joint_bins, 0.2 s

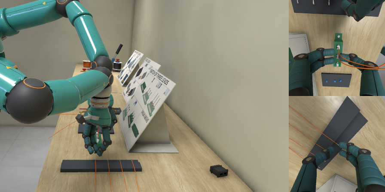R joints 71 49 -55 103 72 -95 -67, 467 -154 50, 0 0 -100, -65 76 0, 10, tips 0 -14 145, 12 13 146, -12 13 146. L joints 133 16 -132 82 139 -44 58, 480 -32 72, 1 1 -100, -100 1 -1, 8, tips 0 13 129, 12 -12 130, -12 -12 130. Torso joints 452. Base. Camera 421 -1020 435, 21 95 -22, 98 -19 9

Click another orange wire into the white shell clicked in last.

128 128 128 128 128 128 128 21 128 128 128 128 128 128 128 128 128 128 128 128 128 128 128 128 1 128 128 128 128 129 128 128 129 128 128 128 128 128
